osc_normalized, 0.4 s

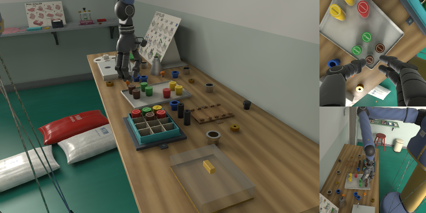R 595 -19 95, 0 0 -100, -92 -40 0, 33, tips 0 -29 177, 15 27 178, -15 27 178. Camera 92 -931 460, 52 73 -45, 80 -59 -4

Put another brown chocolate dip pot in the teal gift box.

[0.046, 0.088, -0.089, 0.006, 0.007, -0.080, 0.56, 0.000, 0.000, 0.000, 0.000, 0.000, 0.000, 0.000, 0.000, 0.000]
